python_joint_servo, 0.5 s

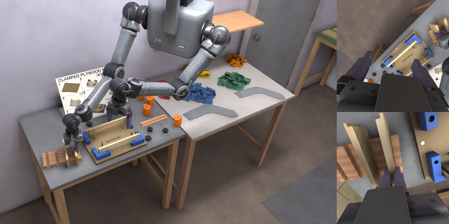R joints 34 -1 10 39 19 -72 108, 584 -307 72, 0 1 -100, -71 71 0, 11. L joints 35 -18 -28 77 6 -115 27, 532 -54 352, 0 0 -100, 0 -100 0, 94. Torso joints 687. Base. Camera 1544 558 1420, -72 -26 -64, -40 91 8
right.servo_j([0.598, -0.009, 0.182, 0.686, 0.337, -1.254, 1.886])
right.gripper.move(0.011)
left.servo_j([0.606, -0.313, -0.486, 1.340, 0.100, -2.008, 0.480])
left.gripper.move(0.094)
torso.move(0.687)
base.move(0.000, 0.000, 0.000)

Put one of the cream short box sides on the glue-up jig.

right.servo_j([0.389, 0.019, -0.001, 1.222, 0.418, -1.616, 1.861])
right.gripper.move(0.000)
left.servo_j([0.607, -0.313, -0.486, 1.341, 0.101, -2.009, 0.480])
